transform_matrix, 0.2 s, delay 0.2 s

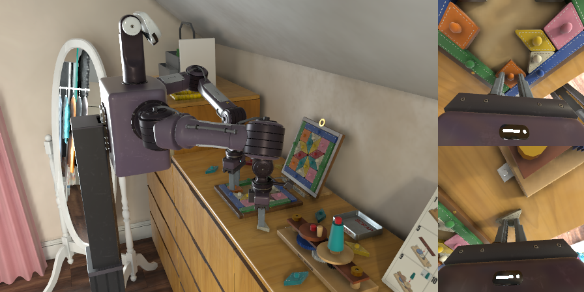R 405 -208 1057, 0 0 -100, -46 -89 0, 14. L 423 67 1064, 0 0 -100, -76 -64 0, 28. Base. Camera -130 -1228 1759, 33 88 -35, 93 -36 -2
right matrix: 0.886 -0.463 0.001 0.405 -0.463 -0.886 0.000 -0.208 0.001 0.000 -1.000 1.057; gripper: 0.014
left matrix: 0.645 -0.764 0.002 0.423 -0.764 -0.645 0.001 0.067 0.000 -0.002 -1.000 1.064; gripper: 0.028
base: 0.000 0.000 0.000

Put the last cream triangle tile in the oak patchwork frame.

right matrix: 0.886 -0.463 0.002 0.405 -0.463 -0.886 -0.001 -0.207 0.002 0.000 -1.000 1.062; gripper: 0.000
left matrix: 0.644 -0.765 0.001 0.424 -0.765 -0.644 0.001 0.068 0.000 -0.002 -1.000 1.069
